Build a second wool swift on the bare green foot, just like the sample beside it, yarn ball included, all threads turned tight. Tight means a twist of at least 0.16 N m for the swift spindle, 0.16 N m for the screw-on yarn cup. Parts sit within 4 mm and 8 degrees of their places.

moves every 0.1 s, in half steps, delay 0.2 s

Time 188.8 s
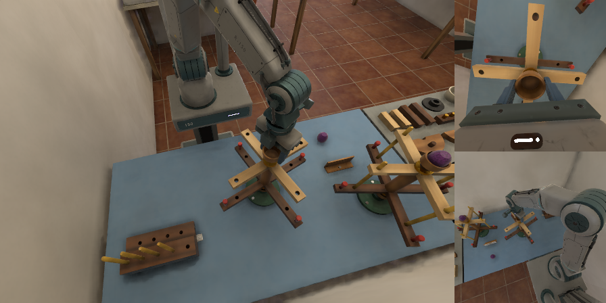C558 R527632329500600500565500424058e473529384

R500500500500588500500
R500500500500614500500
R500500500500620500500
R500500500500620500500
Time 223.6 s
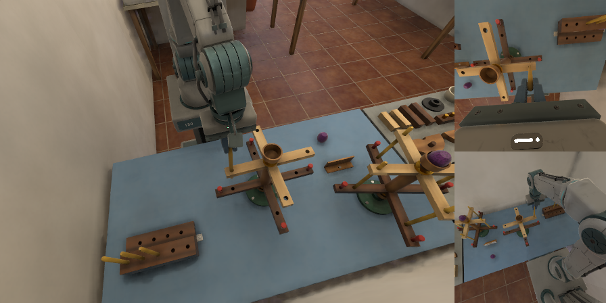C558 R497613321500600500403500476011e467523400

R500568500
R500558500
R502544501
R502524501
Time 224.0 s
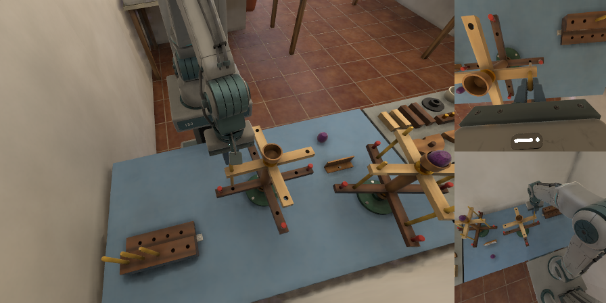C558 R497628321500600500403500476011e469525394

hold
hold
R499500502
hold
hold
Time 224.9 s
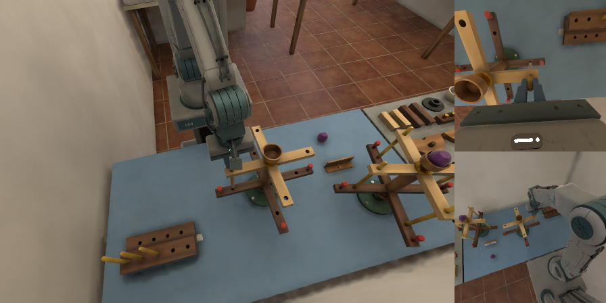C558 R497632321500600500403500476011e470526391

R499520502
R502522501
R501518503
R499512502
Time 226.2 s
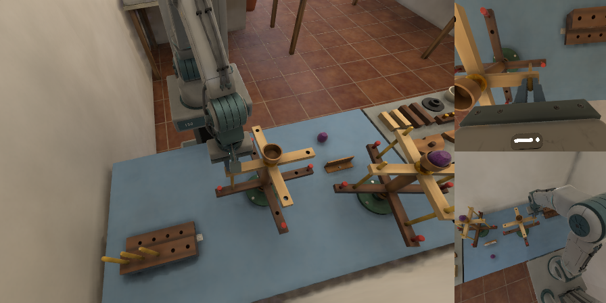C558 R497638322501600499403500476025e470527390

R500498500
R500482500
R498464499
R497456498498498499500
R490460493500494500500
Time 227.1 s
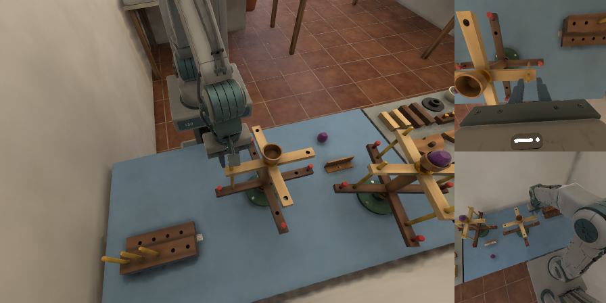C558 R494628319501600498405500469026e468525393

R430508442501460503500
R429520444500460500500
R429530444500460500500e470522447
R432534443500460500500
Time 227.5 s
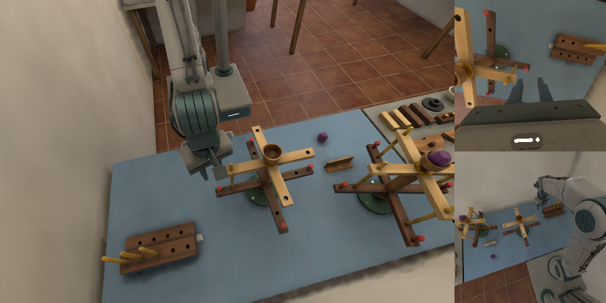C558 R480626308501600499417500445030e464528385

R431536445499460502500
R433536446499460502500
R434534444499460502500
R432530443500462500500
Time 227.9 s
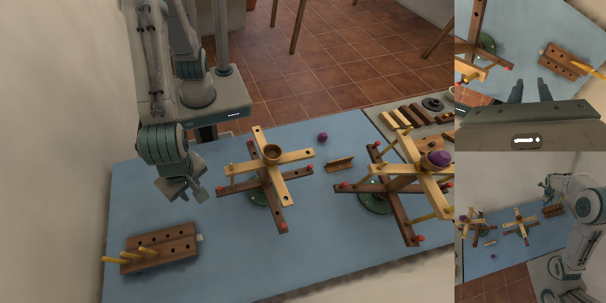C558 R468632298501600500433501426030e459532376

R432528440500462500500
R432526440499460502500
R432524440499460502500
R433522441501460503500
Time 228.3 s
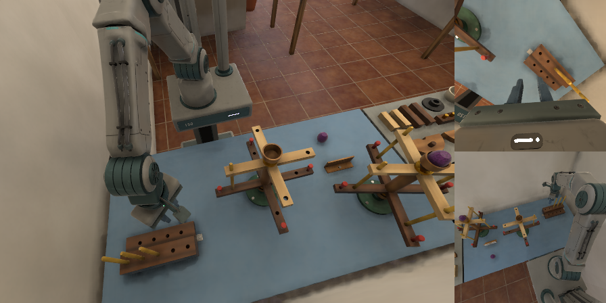C558 R453639285501600500459501409030e450542363

R433520441499462502500
R441520444499464502500
R454522457500472500500
R468524472500480500500
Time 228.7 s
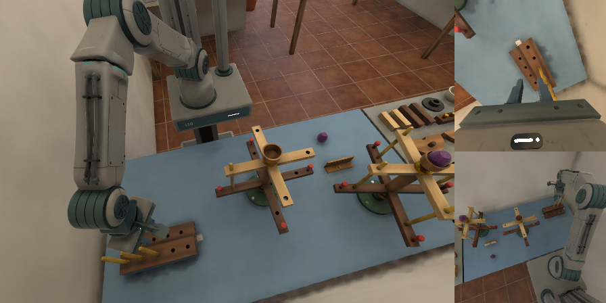C558 R440644273500600500485500401030e443552354

R486516486500488500500
R496506495
hold
hold
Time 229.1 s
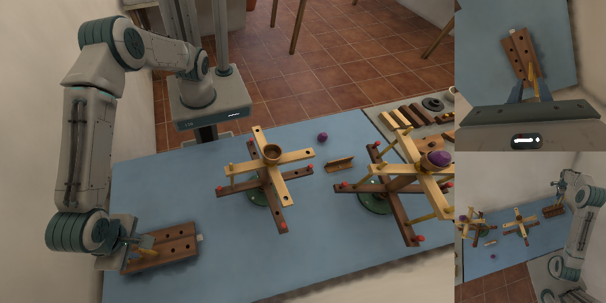C558 R434648268501600501498501400030e440557350

hold
R501518498
R503538499
R503552499499502502500
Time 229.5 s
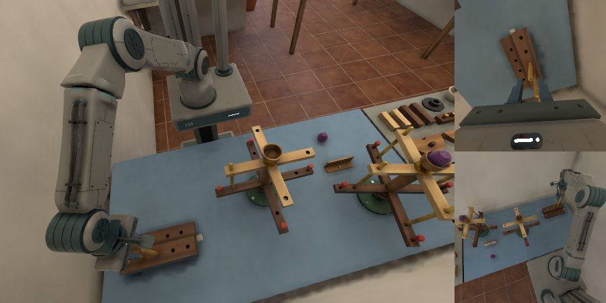C558 R434648268500600500498500400030e440557350

R501548498
R502532501
hold
R500500500
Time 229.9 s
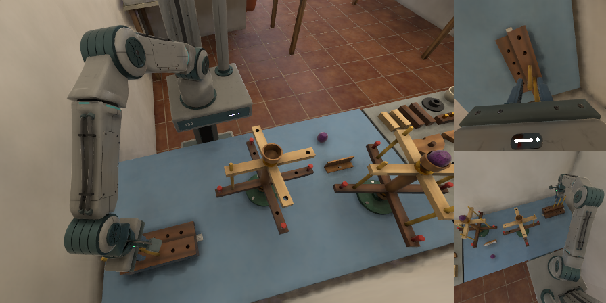C558 R435657268500600500497500400030e440560348

R500498500500500500470
hold
hold
hold
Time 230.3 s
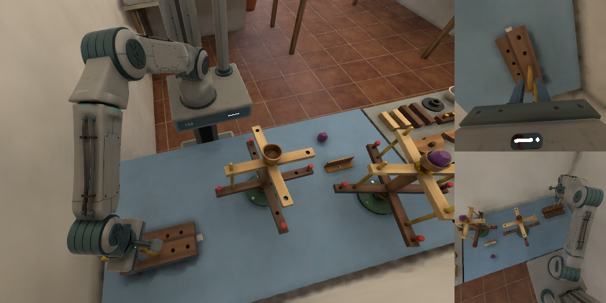C558 R435658268500600500497500400011e440560347

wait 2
R500478500
R500454500
R500428500
R502420501
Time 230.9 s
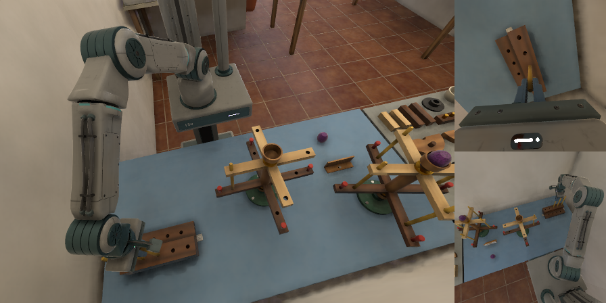C558 R434654268500600500497500400011e440559349

R506432502
R517450507
R542464516500498500500
R567464525500496500500
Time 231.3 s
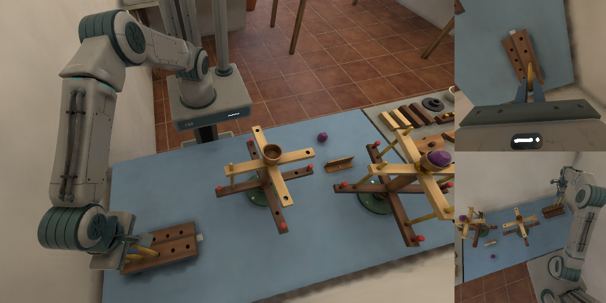C558 R435641268500600500497500400011e441555352

R589458532500494500500
R599452535500492500500
R602446534501492498500
R602442534501492498500
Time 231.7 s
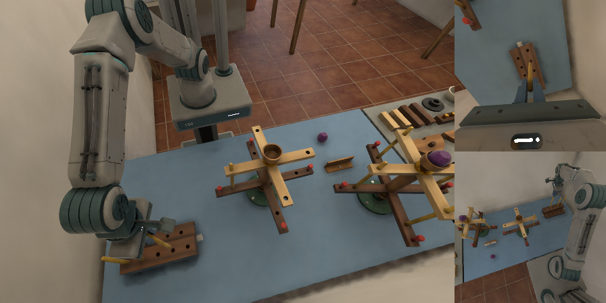C558 R452632274500600499501499400011e448546359

R601440533500492500500
R599440532500492500500
R600436530500492500500
R598434529500492500500
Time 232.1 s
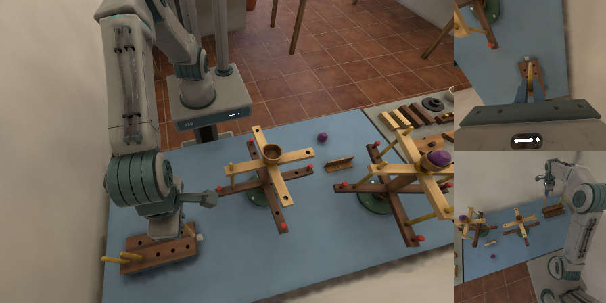C558 R470622280500600499506499400010e455540364

R597434528500492500500
R598436529503492499500
R599438527501492498500
R602444527500492500500
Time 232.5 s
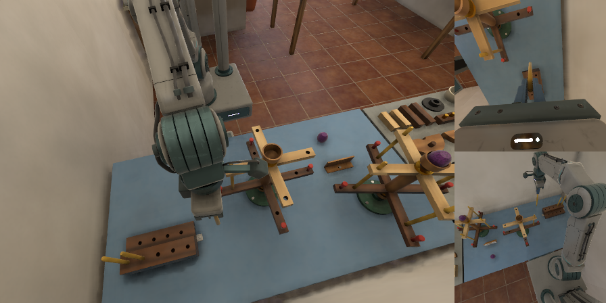C558 R492607287500600499513499401010e464536370

R606448529500492500500
R609454531500492500500
R609464531500492500500
R606472532500492500500
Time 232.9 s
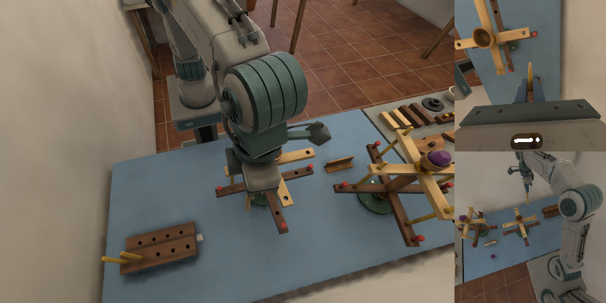C558 R513596292500600499518500402010e472536371

R592484527501494498500
R574496522501496498500
R552510515500496500500
R536518512
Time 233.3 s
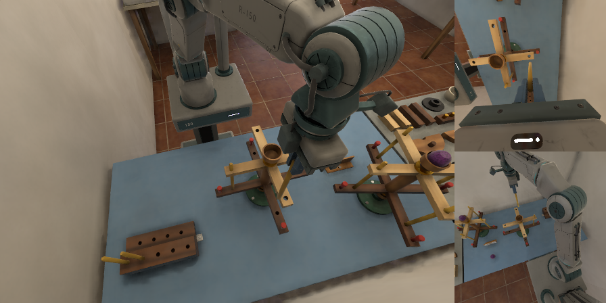C558 R531592298500600500522500402010e479538370

R518516505
R506506502
hold
hold
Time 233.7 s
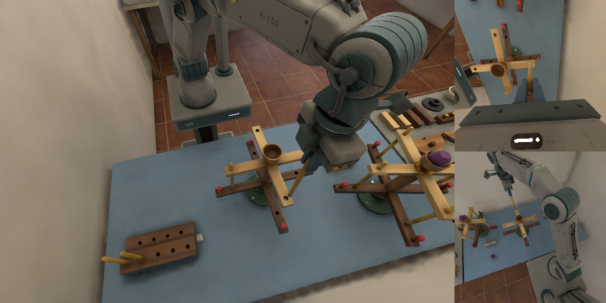C558 R537595299499600500524500403010e483540369

hold
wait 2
R492510497500500500509
R486520496
R488526497
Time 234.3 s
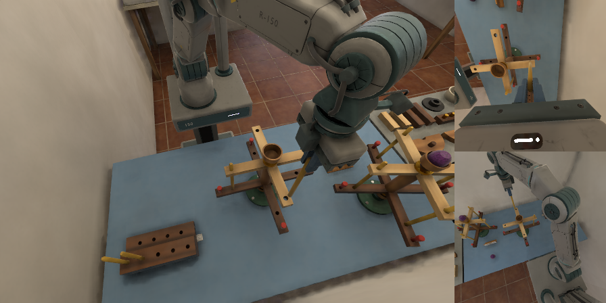C558 R537595300500600500524500403010e483540369

R495528497500500500509
R501538498
R499548497
R499560497
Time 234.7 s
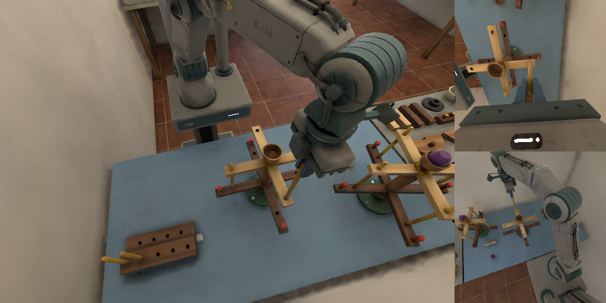C558 R535601299499600500524500403011e481539369

R499568497
R501576498498500499509
R500576500
R498574499
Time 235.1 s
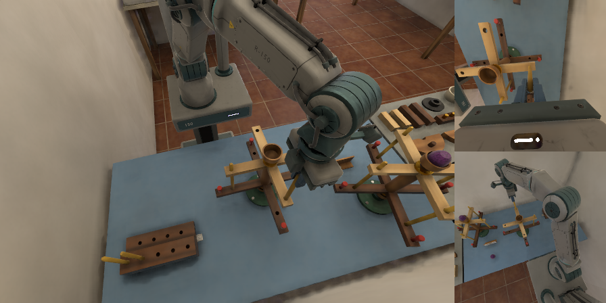C558 R536615298500600500524500403012e481541367

R498570499
R500560500500500500500
R500546500
R500526500
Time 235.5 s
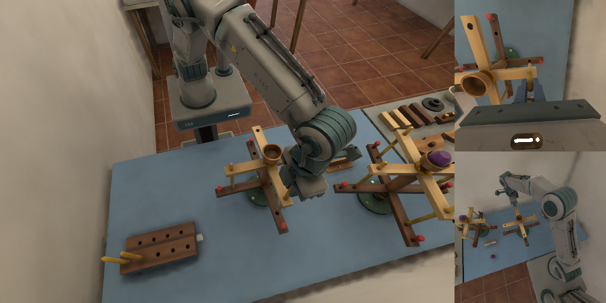C558 R535629299500600500523500403012e482543364

hold
hold
hold
hold
R500506500501500496490
